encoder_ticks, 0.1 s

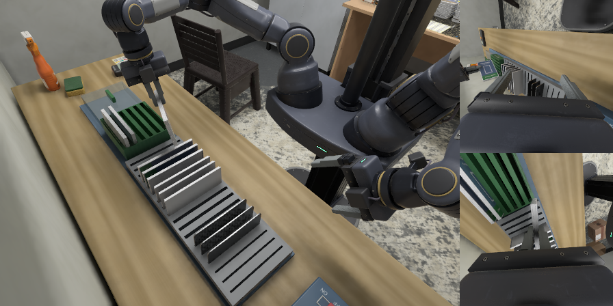R joints 42 53 72 73 -57 97 -47, 523 -282 997, -11 16 -98, -94 31 16, 10. L joints -2 19 -25 112 34 66 -41, 387 193 979, 0 -70 -71, 0 71 -70, 103. Torso joints 508. Base. Camera 777 316 1449, -45 -52 -73, -77 64 2
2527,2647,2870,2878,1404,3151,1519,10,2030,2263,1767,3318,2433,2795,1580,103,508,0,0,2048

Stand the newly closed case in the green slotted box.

2526,2649,2862,2800,1336,3171,1349,6,2029,2261,1767,3318,2432,2797,1583,103,506,0,0,2048
